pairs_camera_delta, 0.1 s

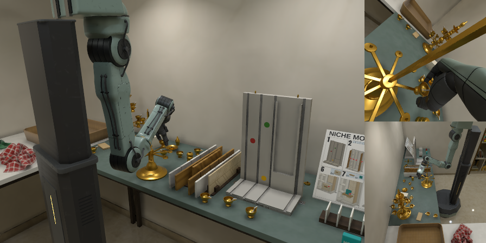R -102 101 1521, 25 88 41, -51 -24 83, 30, tips 19 22 149, 20 90 150, 8 52 86, -14 50 76. Base. Camera 1484, -3 -96 -29

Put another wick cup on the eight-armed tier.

position x=+1 y=-23 z=-7 rotation rx=+0.1 ry=+0.5 rz=+0.1 grip=+3 thumb thumb_x=+0 thumb_y=-2 thumb_z=+0 index index_x=+0 index_y=+1 index_z=+0 middle middle_x=+0 middle_y=+1 middle_z=+2 ring ring_x=+0 ring_y=-1 ring_z=+3
